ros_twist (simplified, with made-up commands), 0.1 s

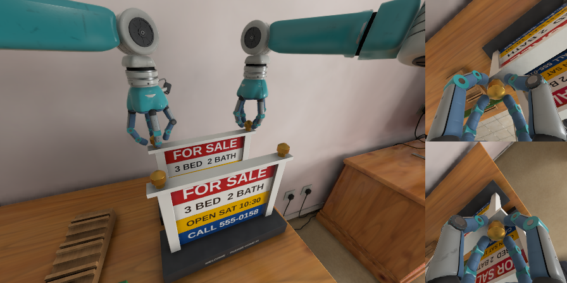R 575 -215 267, -1 1 -100, -97 -23 0, 36, tips 0 -25 123, 24 0 123, 0 25 123, -24 0 123. L 526 55 264, 0 0 -100, 32 -95 0, 35, tips 0 25 123, 24 0 123, 0 -24 123, -24 0 123. Base. Head -12 29. Camera 165 -18 441, 86 -18 -48, -20 -98 0

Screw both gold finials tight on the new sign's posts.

right_twist: {linear: {x: 0.000, y: 0.000, z: 0.000}, angular: {x: 0.00, y: 0.00, z: 0.00}}
right_gripper: {position: 0.030}
right_thumb: {thumb_x: 0.000, thumb_y: 0.041, thumb_z: 0.000}
right_index: {index_x: -0.041, index_y: 0.000, index_z: 0.000}
right_middle: {middle_x: 0.000, middle_y: -0.041, middle_z: 0.001}
right_ring: {ring_x: 0.047, ring_y: 0.000, ring_z: 0.000}
left_twist: {linear: {x: 0.000, y: 0.000, z: 0.000}, angular: {x: 0.00, y: 0.00, z: 0.00}}
left_gripper: {position: 0.030}
left_thumb: {thumb_x: 0.000, thumb_y: -0.032, thumb_z: -0.002}
left_index: {index_x: -0.033, index_y: 0.000, index_z: 0.001}
left_middle: {middle_x: 0.000, middle_y: 0.031, middle_z: 0.000}
left_ring: {ring_x: 0.025, ring_y: 0.000, ring_z: 0.001}
cmd_vel: {linear: {x: 0.000, y: 0.000}, angular: {z: 0.00}}
head: {pan: 0.00, tilt: 0.00}
